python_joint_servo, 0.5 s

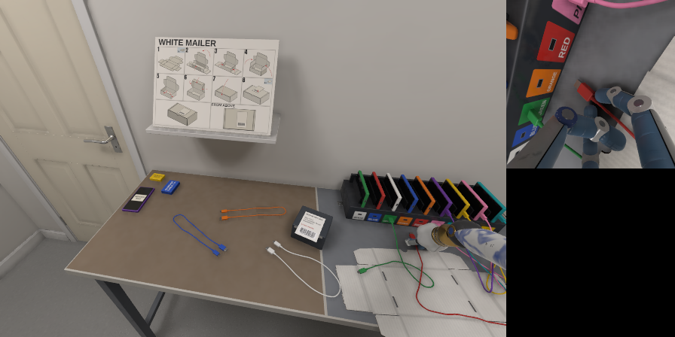R joints 65 61 46 84 133 -22 -3, 633 -334 19, 56 -4 -82, -82 6 -57, 24, tips 0 29 102, 14 8 146, -14 8 147. Torso joints 531. Base. Camera 26 165 721, 79 13 -60, 17 -99 0
arm.servo_j([1.139, 1.061, 0.808, 1.467, 2.327, -0.388, -0.060])
arm.gripper.move(0.024)
arm.move_thumb(0.000, 0.029, 0.102)
arm.move_index(0.014, 0.008, 0.146)
arm.move_middle(-0.014, 0.008, 0.147)
torso.move(0.531)
base.move(0.000, 0.000, 0.000)

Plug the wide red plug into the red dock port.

arm.servo_j([1.128, 1.073, 0.802, 1.452, 2.323, -0.386, -0.058])
arm.gripper.move(0.025)
arm.move_index(0.013, 0.009, 0.147)
arm.move_middle(-0.014, 0.010, 0.148)
